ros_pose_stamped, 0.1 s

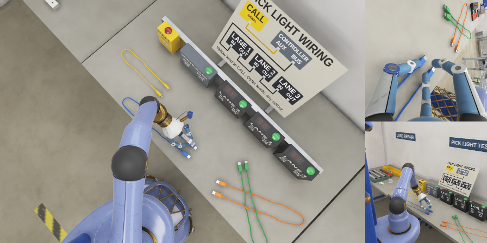R 474 153 44, 10 -74 -67, -81 -45 38, 28, tips 0 -22 147, 19 11 146, -19 11 146. Base. Camera 390 88 1143, 11 13 -98, 72 -69 -1
pose: {position: {x: 0.4739, y: 0.1529, z: 0.0443}, orientation: {x: 0.820, y: -0.401, z: 0.225, w: 0.341}}
gripper: {position: 0.0281}
thumb: {thumb_x: 0.0000, thumb_y: -0.0224, thumb_z: 0.1468}
index: {index_x: 0.0190, index_y: 0.0109, index_z: 0.1465}
middle: {middle_x: -0.0191, middle_y: 0.0108, middle_z: 0.1465}
base: {forward: 0.0000, left: 0.0000, turn_left: 0.000}

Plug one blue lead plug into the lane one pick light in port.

pose: {position: {x: 0.4743, y: 0.1431, z: 0.0251}, orientation: {x: 0.821, y: -0.398, z: 0.226, w: 0.340}}
gripper: {position: 0.0286}
index: {index_x: 0.0193, index_y: 0.0111, index_z: 0.1469}
middle: {middle_x: -0.0194, middle_y: 0.0111, middle_z: 0.1469}
base: {forward: 0.0003, left: -0.0002, turn_left: 0.000}
